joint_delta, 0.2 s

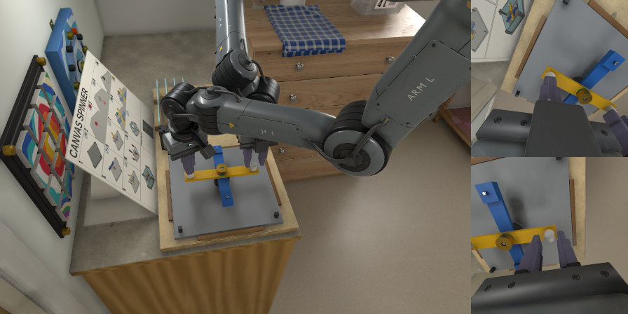R joints 32 20 -94 97 -66 -56 66, 189 -38 927, 0 0 -100, -100 -1 0, 29. L joints 6 -6 -42 74 6 -82 -34, 362 -40 927, 0 0 -100, -94 -34 0, 0. Torso joints 786. Base. Camera 373 506 1572, -16 -65 -74, -98 19 4

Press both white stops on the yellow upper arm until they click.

R500500500500500500500471 B500500500
